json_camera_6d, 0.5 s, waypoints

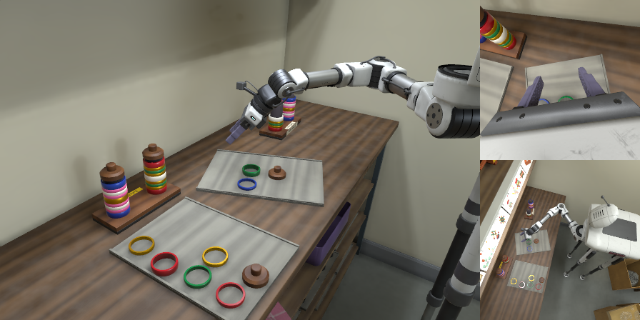R -24 -80 1111, -65 63 43, 13 -46 88, 69. Base. Camera 588, 3 -88 -47
{"arm": {"position": [-0.024, -0.080, 1.111], "rotation": [-0.746, -0.630, -0.216, 0.133, -0.458, 0.879], "gripper": 0.069}, "base": [0.000, 0.000, 0.000]}

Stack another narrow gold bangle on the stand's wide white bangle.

{"arm": {"position": [-0.117, 0.024, 0.973], "rotation": [-0.751, -0.619, -0.230, 0.117, -0.467, 0.877], "gripper": 0.069}, "base": [0.000, 0.000, 0.000]}
